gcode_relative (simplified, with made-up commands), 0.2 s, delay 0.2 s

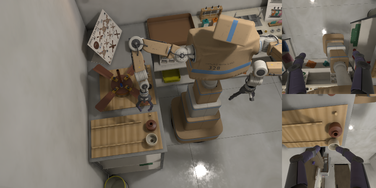R 226 -549 226, 41 -5 -91, 12 99 0, 41, tips 0 -32 145, 0 26 145. L 282 91 363, 0 0 -100, 0 -100 0, 126, tips 0 75 146, 0 -74 147. Base. Camera 881 -551 1754, -46 -1 -89, 11 99 -7

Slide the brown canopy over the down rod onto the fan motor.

T1 G91 G1 X14.4 Y7.6 Z-39.4 A0.6 B-1.0 C5.6 S50.3
